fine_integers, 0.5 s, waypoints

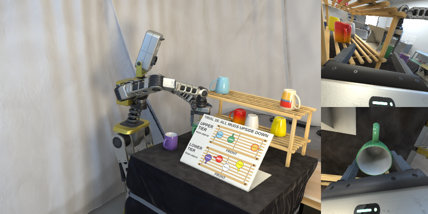R 513 -55 128, 0 0 -100, -99 -15 0, 85. L 416 218 164, 70 -71 11, -72 -70 5, 100. Base. Camera 1241 -1745 784, -49 82 -29, 85 52 3
51318,-5486,12755,-23823,20454,33,8476,41561,21775,16399,16430,-6421,18011,9986,0,0,0

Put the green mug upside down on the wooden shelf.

50134,-7383,19755,-24251,13800,130,7473,37343,13337,19399,13159,-5164,15968,10586,-1,-2,-1
